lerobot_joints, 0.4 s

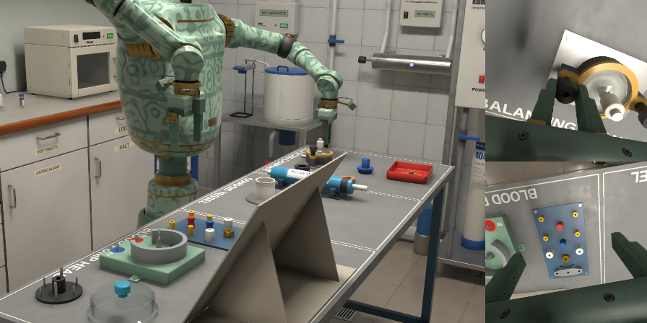R joints 5 121 -28 120 125 -62 33, 308 -479 225, 0 0 -100, 0 100 0, 110. L joints 75 61 -95 98 -127 83 19, 436 352 73, -1 0 -100, 5 -100 0, 25. Torso joints 390. Base. Camera 1057 -1883 601, -38 89 -26, 92 40 3
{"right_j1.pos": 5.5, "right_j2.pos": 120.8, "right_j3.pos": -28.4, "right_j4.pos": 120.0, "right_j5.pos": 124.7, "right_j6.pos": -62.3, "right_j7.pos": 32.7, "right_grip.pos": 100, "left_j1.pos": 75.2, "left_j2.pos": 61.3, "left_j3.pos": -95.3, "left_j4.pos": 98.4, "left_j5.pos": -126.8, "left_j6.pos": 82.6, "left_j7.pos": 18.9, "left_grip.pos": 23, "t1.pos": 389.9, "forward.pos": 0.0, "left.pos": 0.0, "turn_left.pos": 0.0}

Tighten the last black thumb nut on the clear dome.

{"right_j1.pos": 5.5, "right_j2.pos": 120.8, "right_j3.pos": -28.4, "right_j4.pos": 120.0, "right_j5.pos": 124.7, "right_j6.pos": -62.3, "right_j7.pos": 32.7, "right_grip.pos": 100, "left_j1.pos": 79.6, "left_j2.pos": 60.8, "left_j3.pos": -101.3, "left_j4.pos": 98.2, "left_j5.pos": -124.0, "left_j6.pos": 79.9, "left_j7.pos": -32.6, "left_grip.pos": 11, "t1.pos": 389.9, "forward.pos": 0.0, "left.pos": -0.1, "turn_left.pos": 0.0}
